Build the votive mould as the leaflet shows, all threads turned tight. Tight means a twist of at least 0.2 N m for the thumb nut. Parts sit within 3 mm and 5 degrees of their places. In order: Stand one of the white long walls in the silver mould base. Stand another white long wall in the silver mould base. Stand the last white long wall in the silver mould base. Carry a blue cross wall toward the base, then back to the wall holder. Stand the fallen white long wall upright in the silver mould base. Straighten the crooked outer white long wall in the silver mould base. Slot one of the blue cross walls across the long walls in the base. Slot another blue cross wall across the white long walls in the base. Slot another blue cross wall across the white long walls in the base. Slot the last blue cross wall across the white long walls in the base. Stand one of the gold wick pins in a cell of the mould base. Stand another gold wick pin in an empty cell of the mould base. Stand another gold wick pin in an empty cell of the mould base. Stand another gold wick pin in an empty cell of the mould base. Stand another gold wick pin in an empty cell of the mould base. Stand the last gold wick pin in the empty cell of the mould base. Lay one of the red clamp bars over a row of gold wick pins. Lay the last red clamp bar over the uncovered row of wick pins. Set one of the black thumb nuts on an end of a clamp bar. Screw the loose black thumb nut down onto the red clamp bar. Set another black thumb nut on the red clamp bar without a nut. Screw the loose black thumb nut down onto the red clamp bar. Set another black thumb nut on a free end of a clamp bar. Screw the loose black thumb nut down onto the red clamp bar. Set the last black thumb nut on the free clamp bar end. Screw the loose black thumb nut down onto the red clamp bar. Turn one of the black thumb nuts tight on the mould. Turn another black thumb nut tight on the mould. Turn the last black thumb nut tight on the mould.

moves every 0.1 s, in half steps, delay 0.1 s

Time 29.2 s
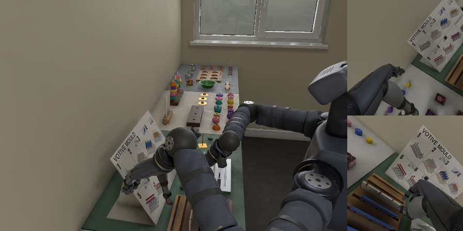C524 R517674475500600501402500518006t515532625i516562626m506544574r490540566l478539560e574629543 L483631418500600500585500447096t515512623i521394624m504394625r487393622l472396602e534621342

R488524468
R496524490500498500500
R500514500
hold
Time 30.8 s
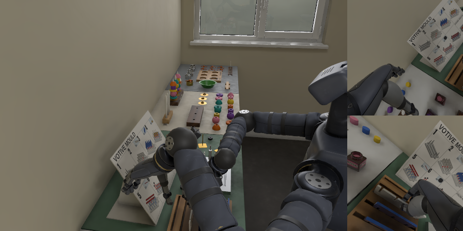C524 R515685469500600499402500518000t515538625i516553626m507544572r490540564l479539558e573635540 L483631418500600500585500447096t515512623i521394624m504394625r487393622l472396602e534621342

R501474499m500500497r500500497l500500498
R501466499
R500468500i501493498m500500497r500500497l500501498
R500480500
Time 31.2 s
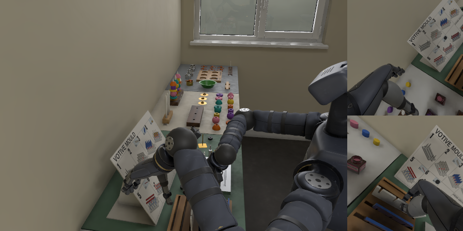C524 R515679469500600499402500518000t515538625i516553626m507544569r491540561l479540555e573632540 L483631418500600500585500447096t515512623i521394624m504394625r487393622l472396602e534621342

R500492500m500500497r499501498l500501498
hold
hold
R501486501e500484503
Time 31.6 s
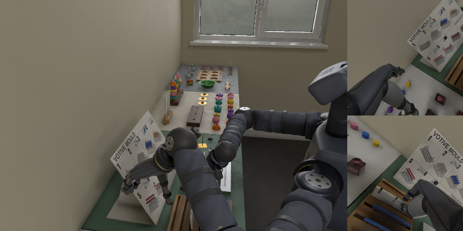C524 R515678469500600499402500518000t515538625i516553626m507544566r490541559l478541553e573632540 L483631418500600500585500447096t515512623i521394624m504394625r487393622l472396602e534621342

R503468503
R509444513500502503500r500501499
R518430529
R532430554500502503500
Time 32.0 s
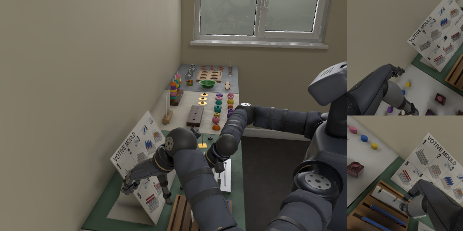C524 R517668472499600499402499518000t515538625i516553626m507544566r490542558l478541553e574626543 L482631418500600500585500447096t515512623i521394624m504394625r487393622l472396602e534622342

R547442576
R556458590500500503500e561478580
R558470595500500503500
R560480597501502501500
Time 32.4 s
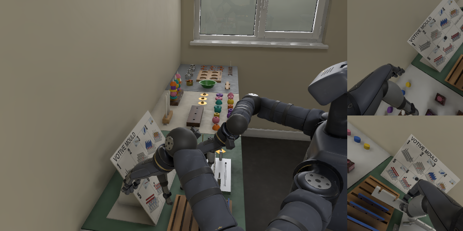C524 R528658490496600499402496519000t515538625i516553626m507544566r490542558l478541553e587621559 L483631418500600500585500447096t515512623i521394624m504394625r487393622l472396602e534621342

R560488597500502500500
R560496597501502501500
R560502597500502503500e611504567
R560510597 Le501500499
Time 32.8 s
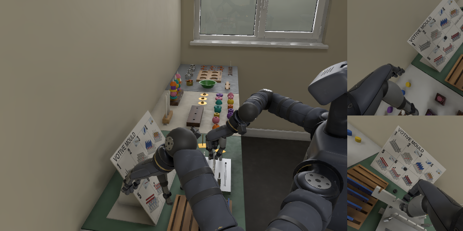C524 R541657510494600500402495521000t515538625i516553626m507544566r490542558l478541553e608623575 L483632418500600500585500447096t515512623i521394624m504394625r487393622l472396602e534622342

R558516595
R556530590501502501500
R549548579
R535564557500502503500
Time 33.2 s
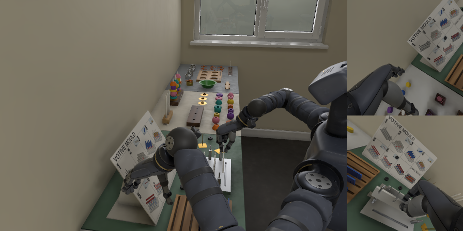C524 R553663529493600500403493522000t515538625i516553626m507544566r490542558l478541553e635628583 L483631418500600500585500447096t515512623i521394624m504394625r487393622l472396602e534621342

R521574532
R509562513
R501542504
R499522501
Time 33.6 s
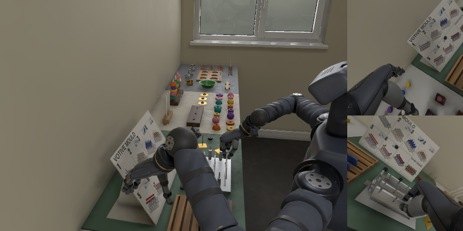C524 R556676534492600500403493522000t515538625i516553626m507544566r490542558l478541553e643634583 L483631418500600500585500447096t515512623i521394624m504394625r487393622l472396602e534621342

R500506500501500501500
hold
hold
R500504500
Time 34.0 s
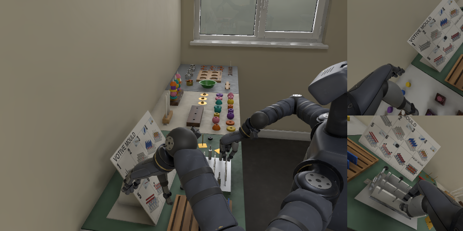C524 R556676534492600500403492522000t515538625i516553626m507544566r490542558l478541553e643634583 L483631418500600500585500447096t515512623i521394624m504394625r487393622l472396602e534621342

R500512500503502500500
R500516500504502499500
R500518497504500499500
R500516497
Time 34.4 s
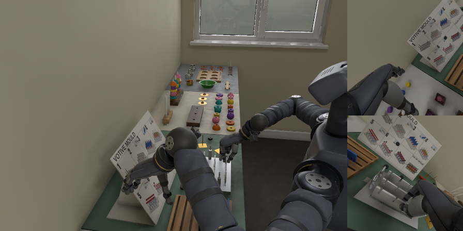C524 R555679534492600503403492522000t515538625i516553626m507544566r490542558l478541553e642636583 L483631418500600500585500447096t515512623i521394624m504394625r487393622l472396602e534621342

R501514499
R500510500
R500508500
R499506499
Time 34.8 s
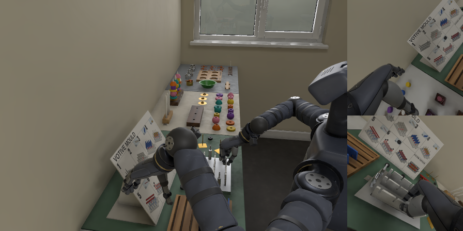C524 R556682533492600503403492522000t515538625i516553626m507544566r490542558l478541553e642637583 L483631418500600500585500447096t515512623i521394624m504394625r487393622l472396602e534621342

hold
R500504500497500500500
hold
R501504501497500500500
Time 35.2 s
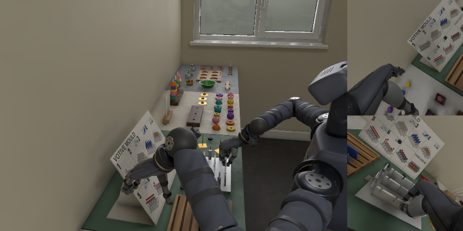C524 R555683533492600502403492522000t515538625i516553626m507544566r490542558l478541553e642637583 L483631418500600500585500447096t515512623i521394624m504394625r487393622l472396602e534621342

R501506501
R501508501499500501500
R500506500499500501500
hold
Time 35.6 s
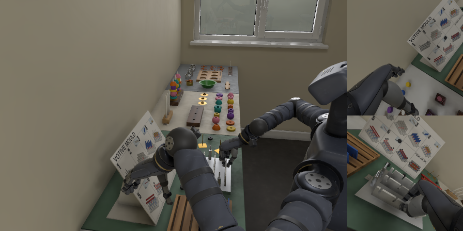C524 R555684533492600500403492522000t515538625i516553626m507544566r490542558l478541553e644638583 L483631418500600500585500447096t515512623i521394624m504394625r487393622l472396602e534621342

hold
Rt501506498i501495498
Rt500502499i500498499
Rt500499500i500501500
Rt500498500i500502500
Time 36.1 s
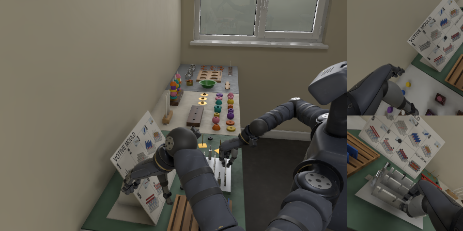C524 R555684533492600500403492522000t515537624i516554626m507544566r490542558l478541553e644638583 L483631418500600500585500447096t515512623i521394624m504394625r487393622l472396602e534621342

Rt500497500i499503500
Rt500496500i499504500
Rt500491500i499511500m500499503r500500502l500500502
Rt500494500i499509500m500500505r500500504l500500503
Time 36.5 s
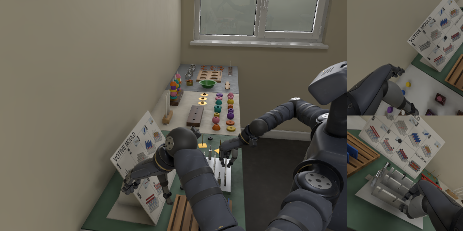C524 R555684533492600500403492522002t515534625i516558626m507544566r490542558l478541553e644638583 L483631418500600500585500447096t515512623i521394624m504394625r487393622l472396602e534621342

Rm500500505l501498505
Ri500501500m500500505r500500503l501498503
Rm500500502r500500502l501499503
Ri500499499m500500502r500500502
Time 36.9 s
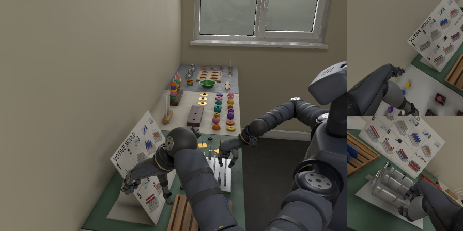C524 R555684533492600500403492522011t515529625i515565626m507543572r490542563l479539558e644638583 L483631418500600500585500447096t515512623i521394624m504394625r487393622l472396602e534621342

hold
Rm499500502r500499501
R500496500r500499501
R500486500
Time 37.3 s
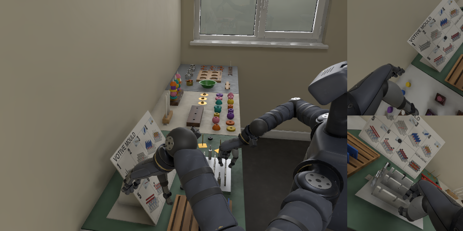C524 R555684533492600500403492522011t515528625i515564625m506543574r490541565l479539559e644638583 L483631418500600500585500447096t515512623i521394624m504394625r487393622l472396602e534621342

R501474499t500504500i500497500r500499501
R500458497t500505499m500500499
R495448491t500503500i500498500m500501500e484472503
R483452469499500499500t500503499i500498499e451476499
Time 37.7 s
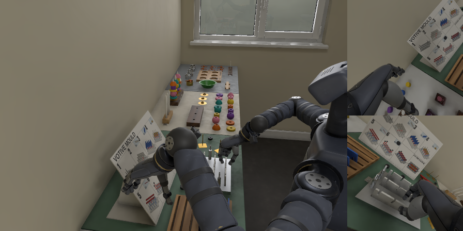C524 R555678533492600500403492522006t515532624i515562625m506543574r490540566l479539559e642634583 L483631418500600500585500447096t515512623i521394624m504394625r487393622l472396602e534621342

R472464445500498497500t501506499i501495499m500500497r500500498l500500498e417486491
R461476423500498497500t500501500i500499500m500499500r500501500l500500501e387496478
R453484411500498497500t500504499i500496499m500500498r500501498l500500499e373498466
R452492404499498496500t500496501i499503501m500500502r500500501l500500501e372496456
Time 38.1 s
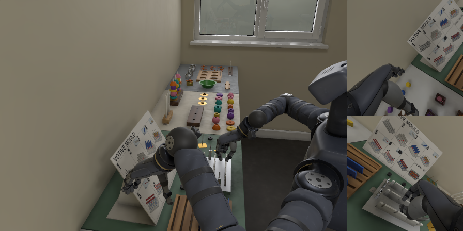C524 R549671520493600500403493521001t515535624i516559625m506543573r490540565l479539559e620633580 L483631418500600500585500447096t515512623i521394624m504394625r487393622l472396602e534621342

R452494404500498497500
R455498404500498497500
R455502404500498497500
R453506405500498497500
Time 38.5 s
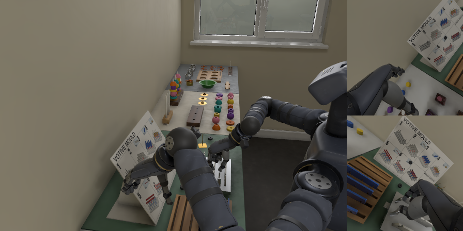C524 R538670500496600500402496520005t515532624i515562625m506543574r490540566l479539559e595632567 L483631418500600500585500447096t515512623i521394624m504394625r487393622l472396602e534621342

R453508405500498497500
R454514407500498497500e424500415
R456520411500498497500e437502420
R464528430e456510435
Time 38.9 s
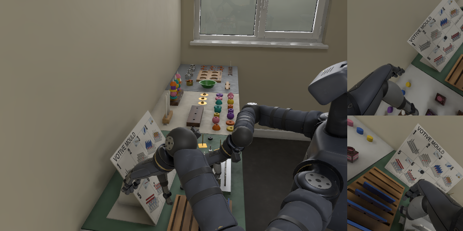C524 R528672480499600500402499519006t515532624i515562625m506543574r490540566l479539559e579633549 L483631418500600500585500447096t515512623i521394624m504394625r487393622l472396602e534621342

R476536452e474520456
R489536475e490520480
R496530493499498499500
R500518500
